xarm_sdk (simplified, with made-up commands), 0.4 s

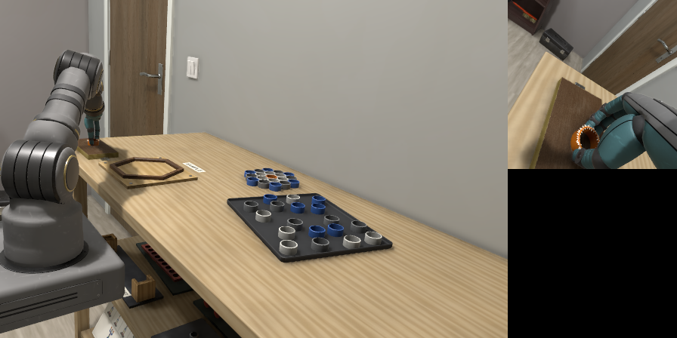R 319 571 31, 0 0 -100, 44 90 0, 26, tips 12 20 104, 17 58 105, 3 59 105. Base. Camera -85 -771 374, 60 75 -28, 79 -60 10
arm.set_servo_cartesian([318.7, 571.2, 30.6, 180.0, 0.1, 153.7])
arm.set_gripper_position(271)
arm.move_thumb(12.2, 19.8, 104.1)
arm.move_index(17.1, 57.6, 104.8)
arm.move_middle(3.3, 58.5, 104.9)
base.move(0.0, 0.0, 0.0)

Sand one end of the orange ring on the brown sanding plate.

arm.set_servo_cartesian([329.7, 506.7, 25.9, 179.9, 0.1, 153.7])
arm.set_gripper_position(110)
arm.move_thumb(14.6, 43.0, 97.0)
arm.move_index(16.5, 42.6, 100.1)
arm.move_middle(4.1, 50.5, 102.1)
base.move(0.2, -0.1, 0.0)
